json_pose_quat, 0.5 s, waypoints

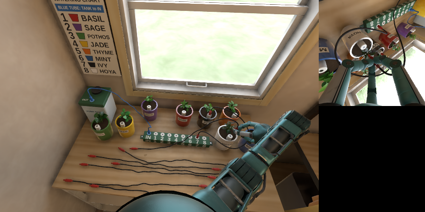R 539 -317 197, 54 47 -69, 47 51 72, 1, tips 0 -4 146, 11 6 151, -9 5 151. Base. Head 6 48. Camera 108 9 818, 66 7 -75, 11 -99 0
{"arm": {"position": [0.539, -0.317, 0.197], "rotation": [0.176, 0.350, 0.851, 0.349], "gripper": 0.001, "thumb": [0.000, -0.004, 0.146], "index": [0.011, 0.006, 0.151], "middle": [-0.009, 0.005, 0.151]}, "base": [0.000, 0.000, 0.000], "head": [0.113, 0.845]}

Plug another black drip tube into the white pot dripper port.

{"arm": {"position": [0.544, -0.313, 0.174], "rotation": [0.178, 0.360, 0.842, 0.361], "gripper": 0.027, "thumb": [0.000, -0.003, 0.145], "index": [-0.026, -0.015, 0.116], "middle": [0.028, -0.016, 0.116]}}
